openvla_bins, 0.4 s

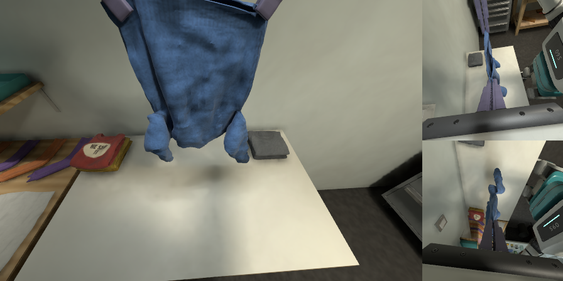R 80 -198 229, -54 61 58, 7 71 -70, 3. L -126 -188 219, 54 56 63, 7 72 -69, 3. Base. Head 3 46. Camera 566, 0 -70 -72

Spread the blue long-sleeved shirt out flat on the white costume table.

128 128 128 128 128 128 12 128 128 128 128 128 128 0 128 128 128 128 128
